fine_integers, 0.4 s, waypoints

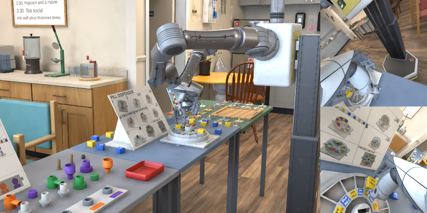R 559 -46 70, 0 0 -100, 88 -48 0, 22, tips 14 23 134, 16 74 135, 7 49 68, -11 47 60. L 406 200 201, 0 0 -100, 66 75 0, 53, tips 13 -16 134, 25 -86 136, 7 -86 136, -11 -86 131. Base. Camera -314 1921 600, 44 -88 -20, -89 -45 0
55858,-4597,6965,-26995,-16053,-17,2214,1401,2271,13387,1638,7359,13541,659,4851,6779,-1073,4704,6004,40561,20050,20088,11033,29392,30,5327,1294,-1624,13411,2481,-8588,13562,670,-8555,13566,-1115,-8638,13137,0,0,0

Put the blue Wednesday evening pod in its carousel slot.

55748,-4859,8966,-27270,-15582,-10,3588,1299,1404,13386,1639,8632,13539,659,4667,7819,-1068,4489,6836,40574,20053,20085,11033,29391,30,5351,1328,-1650,13413,2481,-8556,13565,666,-8542,13561,-1113,-8655,13139,-1,0,-2
